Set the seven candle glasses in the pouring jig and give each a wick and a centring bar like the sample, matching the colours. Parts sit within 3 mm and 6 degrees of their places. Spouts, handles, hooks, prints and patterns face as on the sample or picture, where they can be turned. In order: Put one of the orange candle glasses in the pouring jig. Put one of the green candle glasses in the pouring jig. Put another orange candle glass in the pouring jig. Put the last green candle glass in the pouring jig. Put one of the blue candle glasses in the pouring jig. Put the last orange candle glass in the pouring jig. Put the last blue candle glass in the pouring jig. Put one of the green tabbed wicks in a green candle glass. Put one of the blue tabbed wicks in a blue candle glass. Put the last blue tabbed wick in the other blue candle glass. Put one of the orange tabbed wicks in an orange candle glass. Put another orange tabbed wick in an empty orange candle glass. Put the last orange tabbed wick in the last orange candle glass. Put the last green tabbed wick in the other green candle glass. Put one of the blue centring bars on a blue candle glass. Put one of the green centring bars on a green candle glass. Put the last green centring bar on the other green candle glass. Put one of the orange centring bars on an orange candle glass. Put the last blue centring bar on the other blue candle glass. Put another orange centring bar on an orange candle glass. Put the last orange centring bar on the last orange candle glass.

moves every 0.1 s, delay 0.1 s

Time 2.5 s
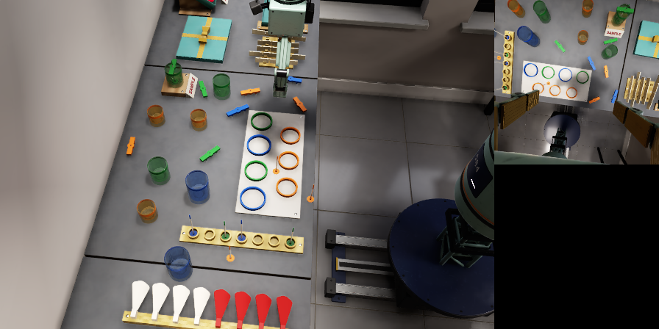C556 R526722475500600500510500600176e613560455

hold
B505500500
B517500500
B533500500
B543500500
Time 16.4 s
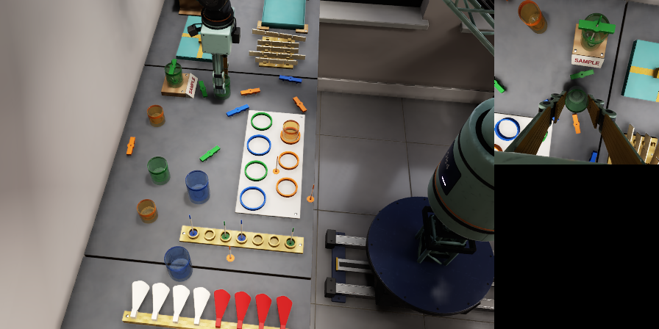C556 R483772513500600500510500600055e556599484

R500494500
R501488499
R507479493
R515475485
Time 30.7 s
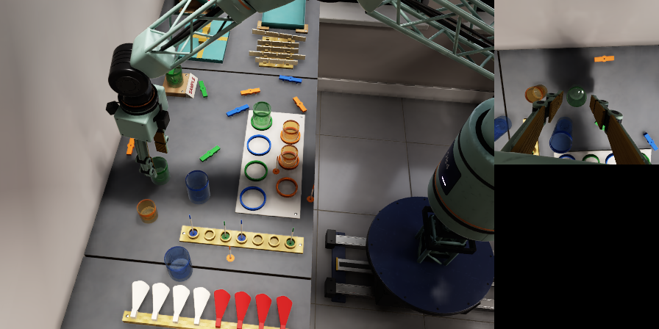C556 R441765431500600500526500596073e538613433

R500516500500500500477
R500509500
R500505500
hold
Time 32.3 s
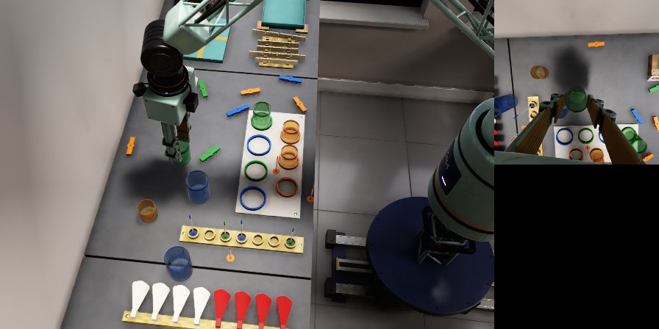C556 R461748432497600500526500596055e556589434

R555506504
R555511504
R553516504
R551519504
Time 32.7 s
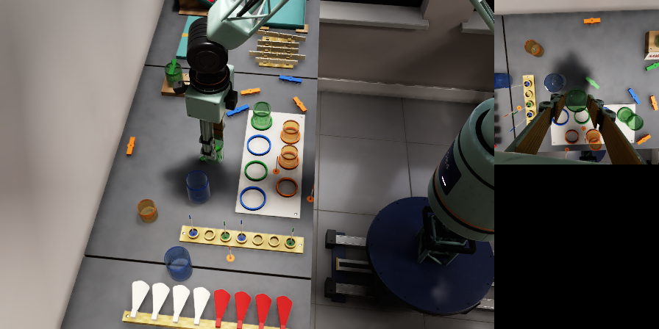C556 R484749434498600500526500596055e567578435

R548523503
R543525503
R532525503
R521522502
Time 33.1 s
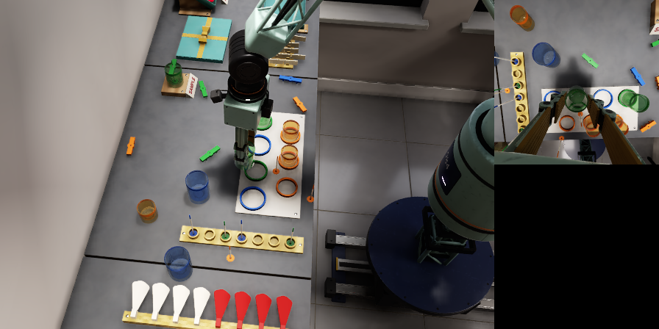C556 R505758436498600500526500596055e570575436

R510514501
R503507500
R500502500
hold
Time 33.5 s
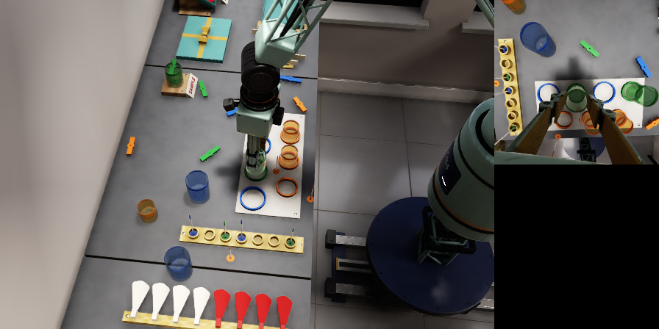C556 R510765436500600500526500596055e567577436

hold
hold
R501501500
R501503500
R501506500
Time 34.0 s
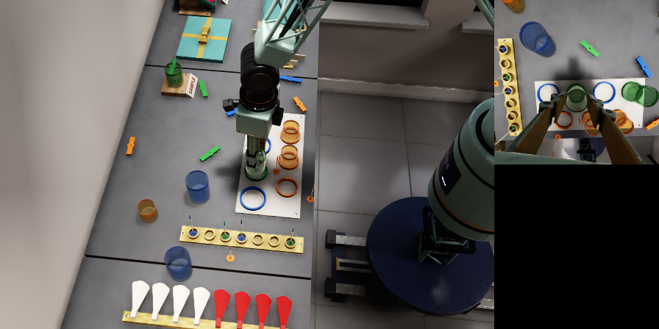C556 R511766436500600500526500596055e567578436

R500508500
R500508500
R500507500
R500504500499500501500
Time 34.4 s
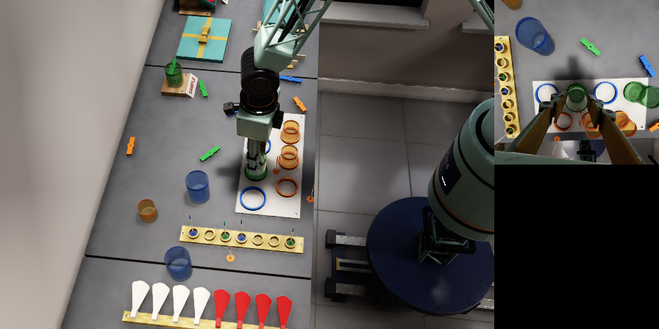C556 R511769436500600500526499596055e564580436

R500502500499500501512
R500500500500500500500
hold
hold
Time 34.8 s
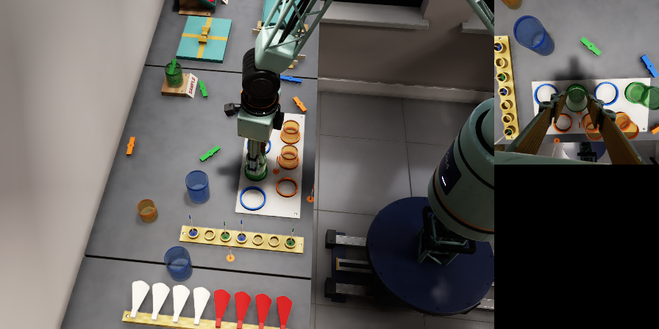C556 R511770436500600500526500597064e564580436

hold
hold
R500495500
R500488500
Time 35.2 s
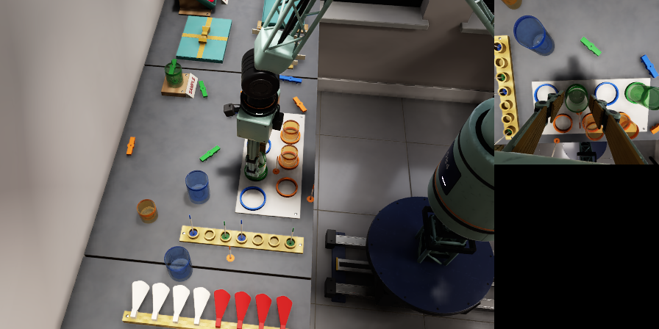C556 R511770436500600500526500596067e565580436

R499480499
R495476497500501500512
R485478492500504500500
R473484487500507500500
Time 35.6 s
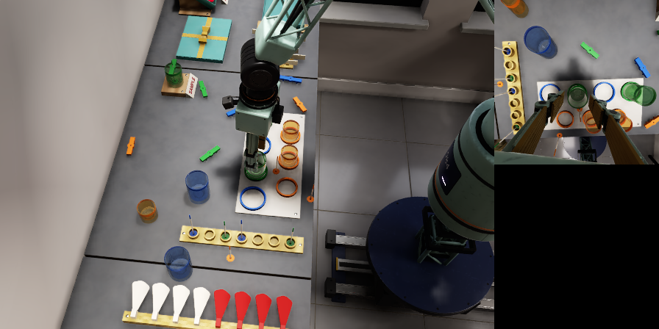C556 R509761435499600500528500596069e569576436

R462491483500509499500
R457494480500511499500
R454497478500511500500
R454499479500511501500
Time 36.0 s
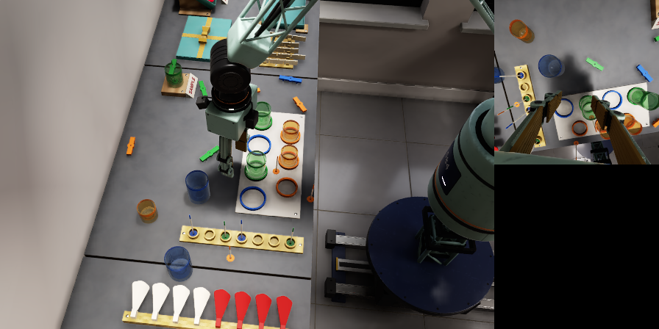C556 R491757426501600501543499590079e564581430

R456500480499511502500
R460501481499510502500
R468501485499507502500
R476501488499505502500
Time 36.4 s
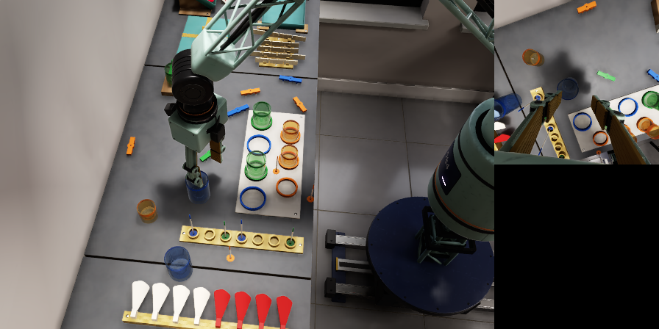C556 R474757419502600501555499583079e556589426

R487501494499503502500
R494501497500502502500
hold
hold
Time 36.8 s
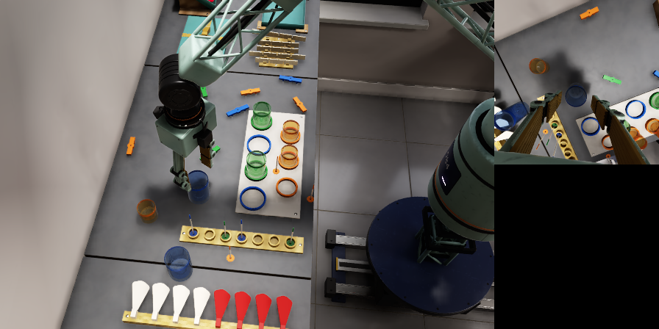C556 R470757417501600500558499581079e555591425

hold
hold
R500503499
R500507499
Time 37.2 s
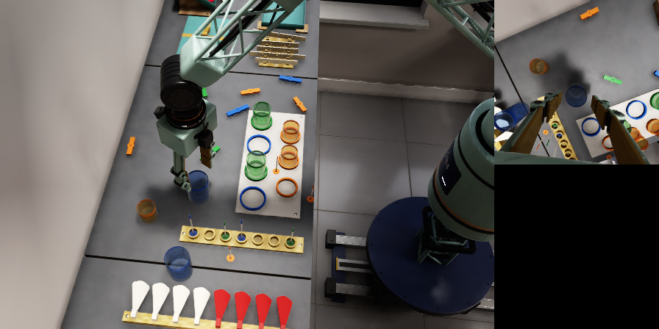C556 R470758417500600500558500581079e555591425

R500515499
R500520500
R500520500
R500516500500500501477
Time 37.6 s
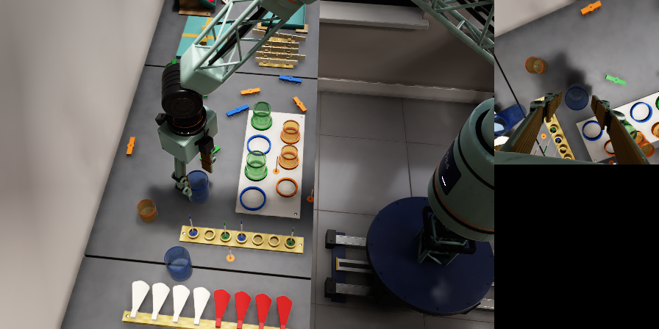C556 R470764416500600500558500581079e552594424

R500510500
R500505500
hold
hold
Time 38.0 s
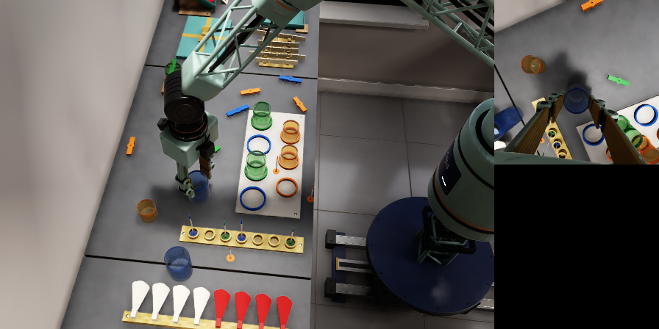C556 R470768416499600500558500581061e550596424

hold
R500494500
R501487501
R507477506
R514470514499501499500
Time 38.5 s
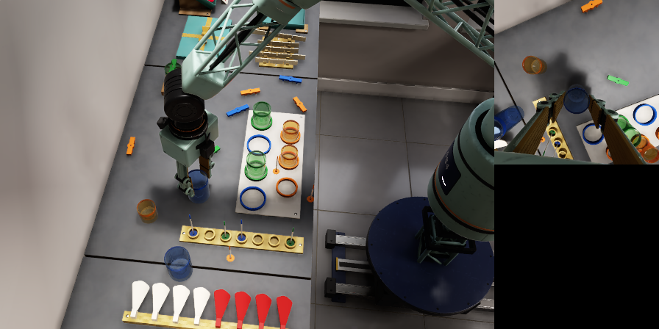C556 R470766416499600500558500581061e551595424

R523467523499503499500
R529470529500504499500
R533474532500504499500
R534477534501504498500
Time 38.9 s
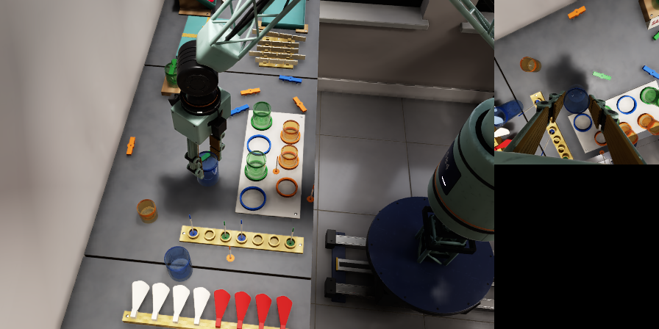C556 R479753425498600499561501579061e561583430

R534481535501504498500
R535484535501504498500
R536488537501504498500
R536493537501504498500
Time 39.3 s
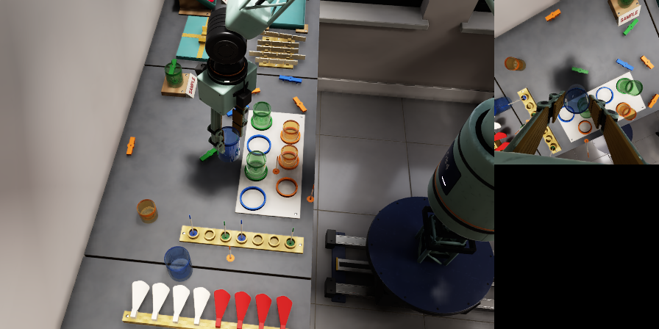C556 R493745440498600499565502576061e573572439

R534503534501504498500
R530513530501504498500
R523525524501503498500
R516535517501502499500
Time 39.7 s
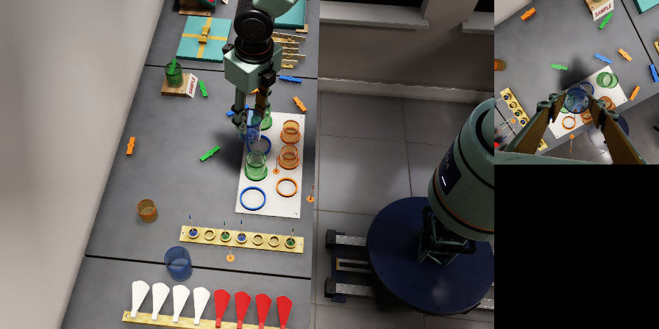C556 R508746454498600499570502572061e580567447

R510534510501501499500
R505526504
R502515501
R500507500
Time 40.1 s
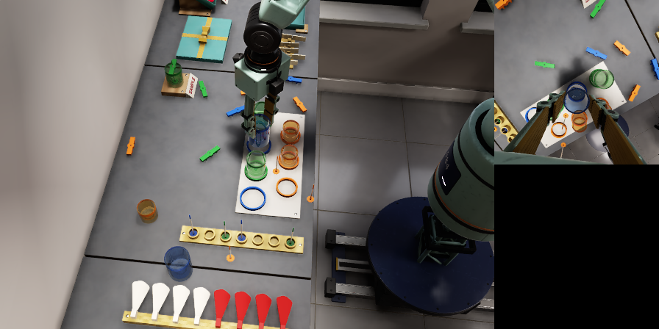C556 R512759459500600500571501570061e573573451

R500502500
hold
R500499500
hold
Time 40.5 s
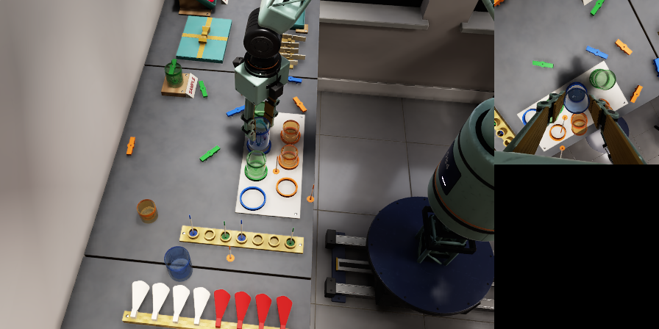C556 R513762459500600500571500570061e571575451

hold
R500501500
R501502499
R501505499
R500507499
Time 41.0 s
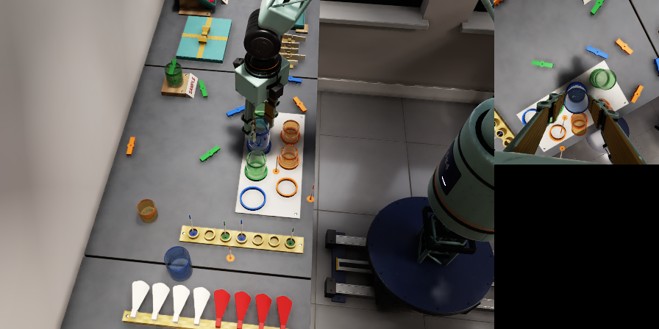C556 R513763459500600500571500570061e571575451

R500508500
R501507500
hold
R500502500500500500512
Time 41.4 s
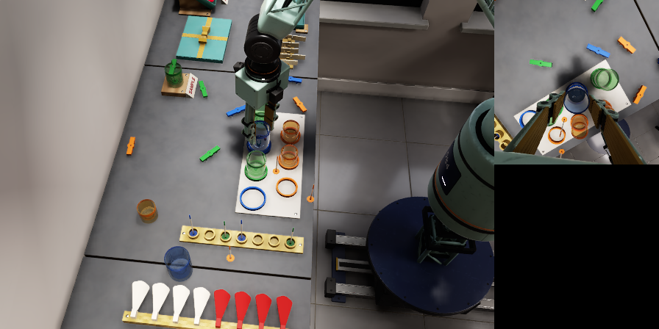C556 R513766459500600500571500570061e568577452

hold
hold
hold
hold
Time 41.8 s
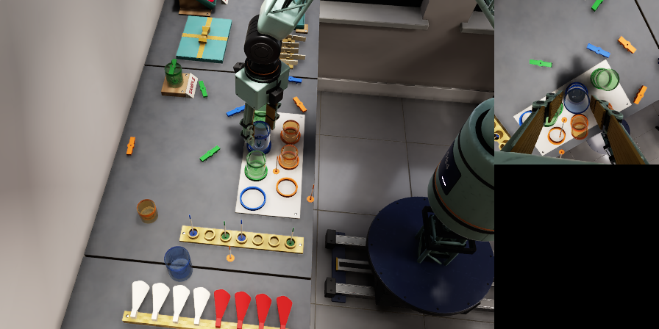C556 R513766459500600500571500570074e568577452

hold
R500494500
R500487500
R498478498
R493475495500501500493
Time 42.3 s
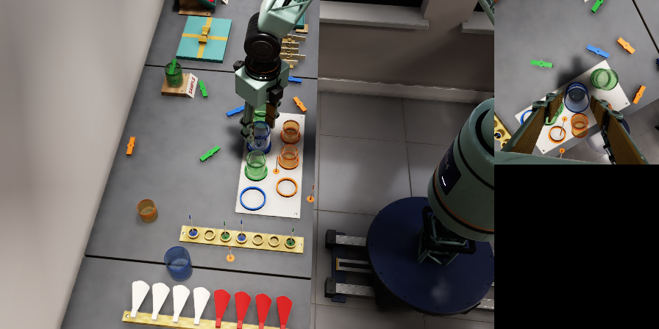C556 R513764459500600500571500570074e570576451

R482481486
R471491477500502500500
R462498471500503499500
R458501468500503500500
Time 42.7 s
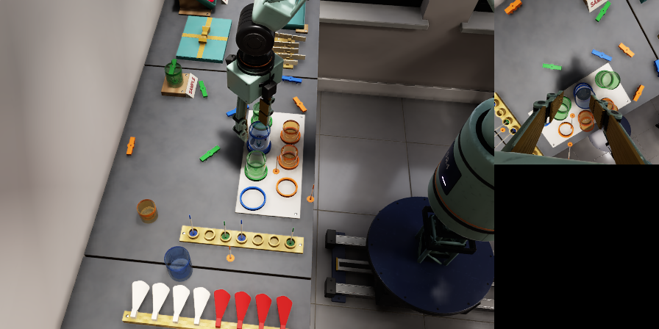C556 R506756454500600500572500569066e572573447

R456503467499502501500
R457504466499502501500
R457504467499503502500
R457505467499503502500
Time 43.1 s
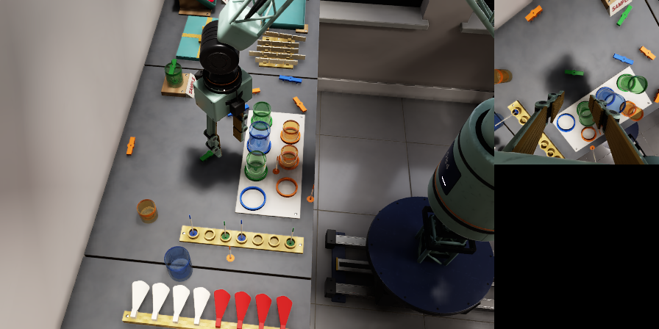C556 R486756438502600501575498566067e561584436

R457506467499503502500
R456507466
R457507466499502502500
R457506467499503502500
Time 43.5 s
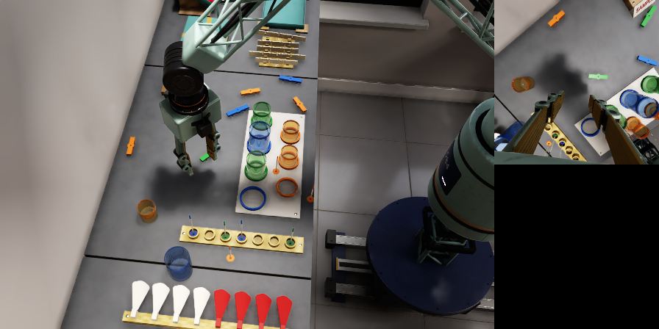C556 R467759424502600501578498563067e551595428

R457507467499503503500
R457508467499503503500
R458509468499503502500
R460510471499502502500
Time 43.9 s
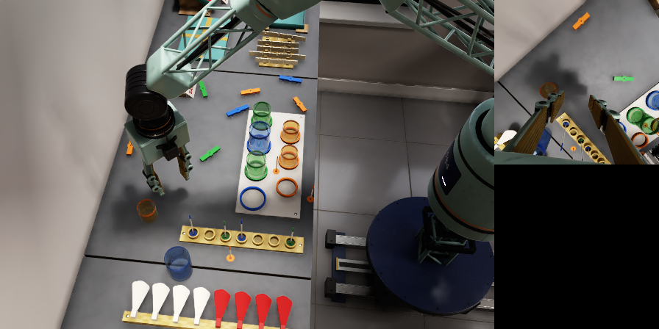C556 R452761411502600501580498559067e544605421

R468510476499502502500
R477509482
R486507491
R493506496499500503500
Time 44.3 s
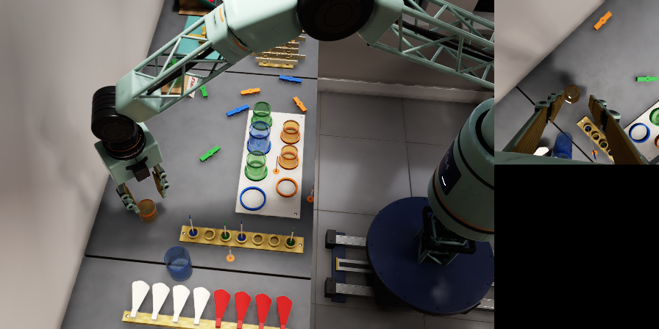C556 R438764401502600501582498557067e536619415

hold
hold
hold
hold
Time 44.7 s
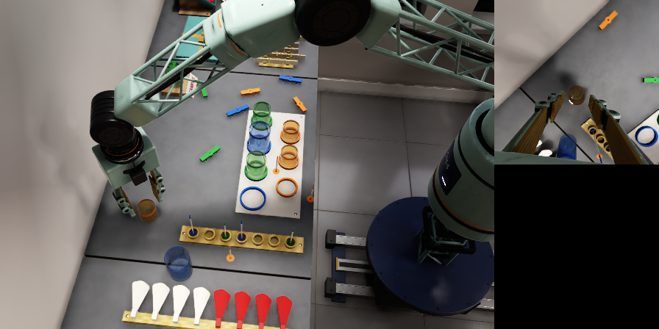C556 R437766400500600500582500557067e536620415

R500503499
R499507499
R499515499
R500520499
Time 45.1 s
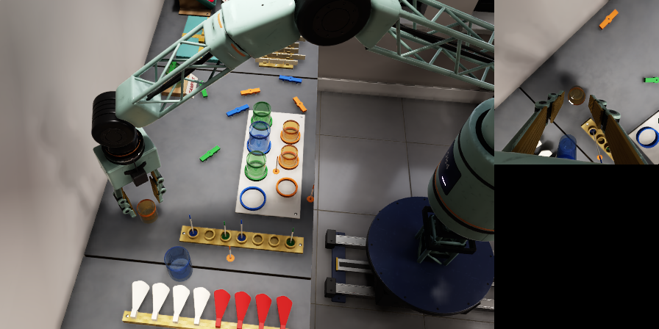C556 R436767399500600500582500557067e536620415

R501520499
R500516500500500500477
R499509500
R500505500
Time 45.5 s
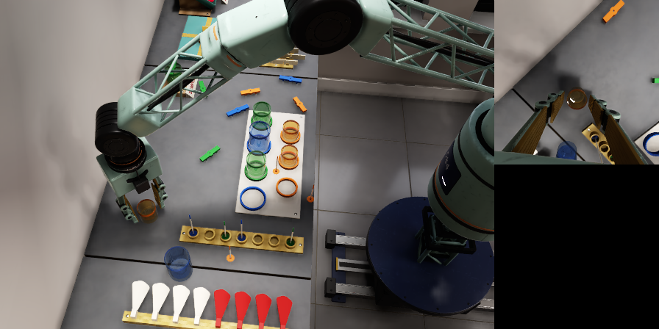C556 R437775399500600500582500557067e534625414

hold
hold
hold
R500494500
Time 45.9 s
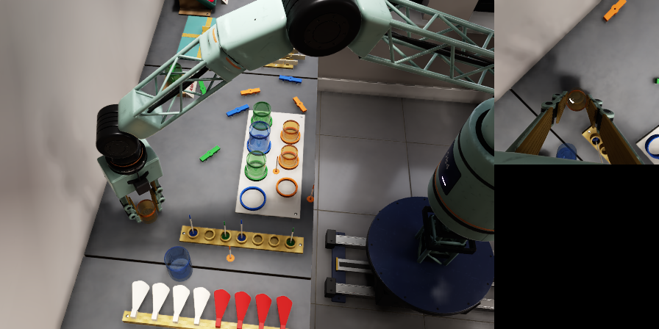C556 R437776399500600500582500557048e533625414

R501488501
R508479502
R517476504
R532478507
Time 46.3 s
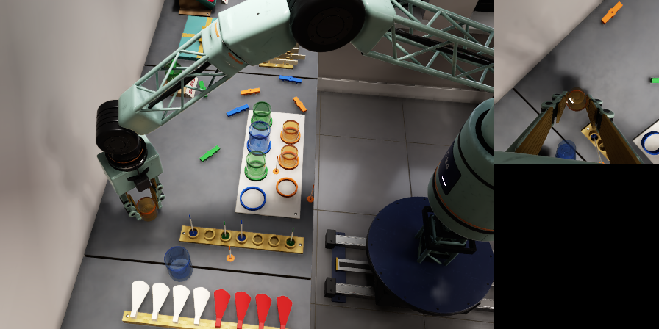C556 R438772400500600500582500557048e535621415

R544486510
R551493512
R552496512
R552499512
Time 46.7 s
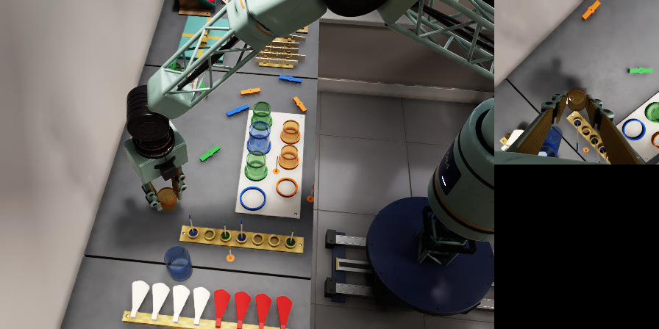C556 R454765403497600500582503557048e545604417

R551500512
R551500513
R551500513
R552501513
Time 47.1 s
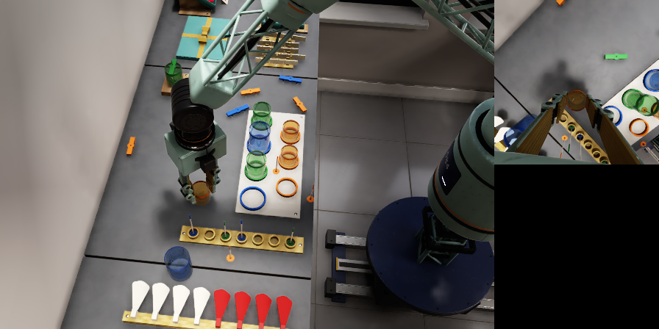C556 R476765409497600500582502557048e555591420

R552502512
R552502512
R551501512
R551502512
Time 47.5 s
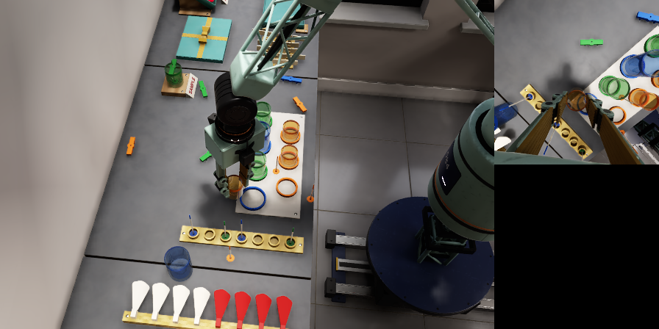C556 R501766415498600500582502557048e565580423

R551503512
R549504512
R546505511
R537505509
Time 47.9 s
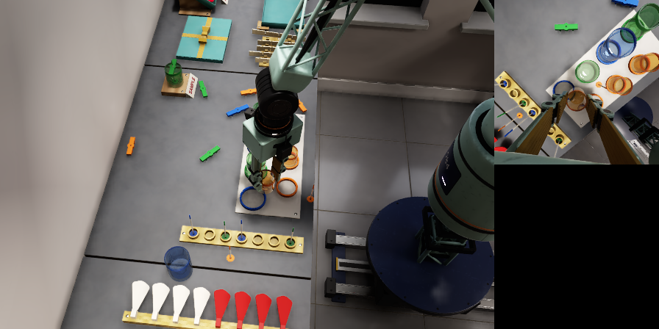C556 R520767419498600500582502557048e570575425

R527505506
R515505504
R506504502
R501502500
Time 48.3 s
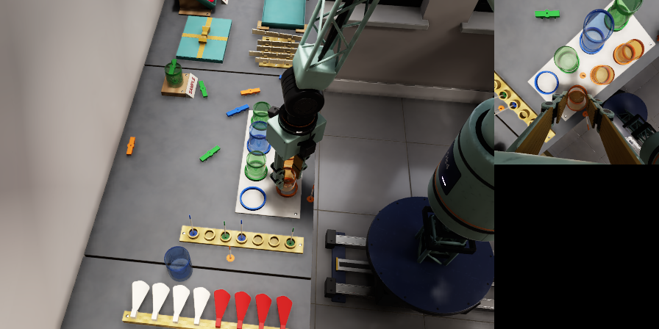C556 R532769422499600500582501557048e572573426

hold
hold
hold
R500501500
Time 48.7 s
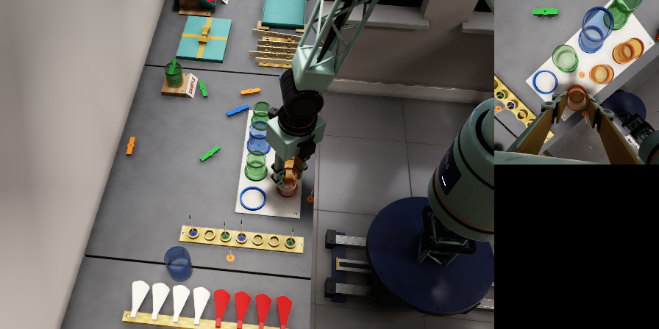C556 R533770422500600500582500557048e572574426

R500503500
R500506500
R500508500
R500508500
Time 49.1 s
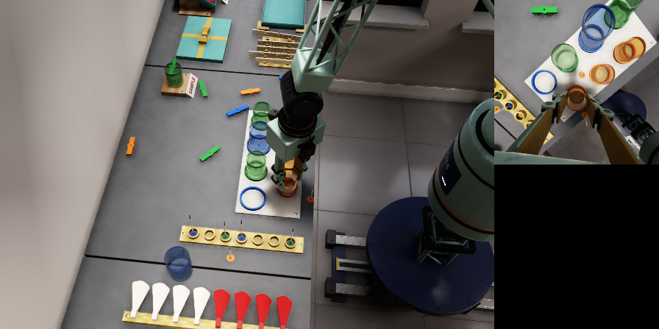C556 R533772422500600500582500557048e570575426

R500507500
R500504500
R500503500500500500512
hold
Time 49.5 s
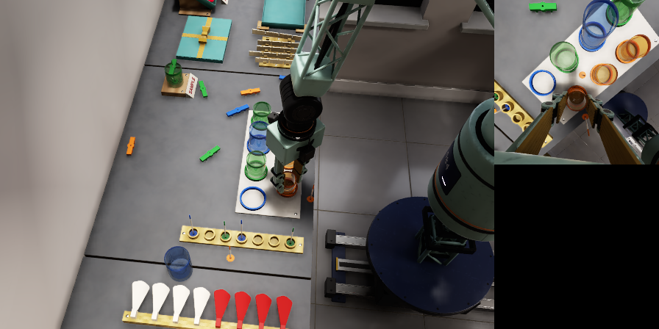C556 R533774422500600500582500557048e568577426

hold
hold
hold
hold
R500493500
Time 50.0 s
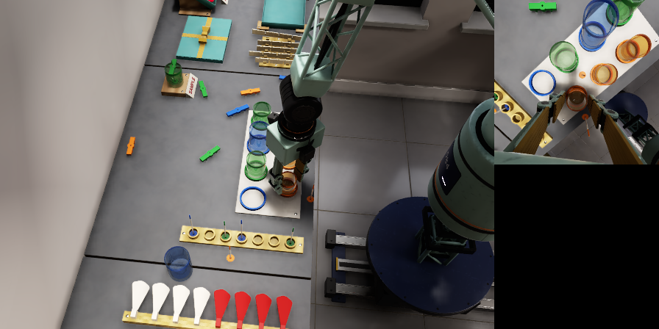C556 R533775422500600500582500557061e568577426

R500485499
R499473498
R494465495500501500519
R485463487500504500500
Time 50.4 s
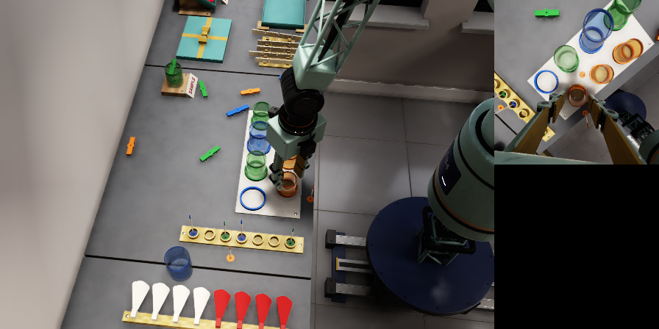C556 R532767421500600500582500557061e573573426

R474468478500506500500
R466476471500507499500
R462482467500508499500
R460487465500508500500
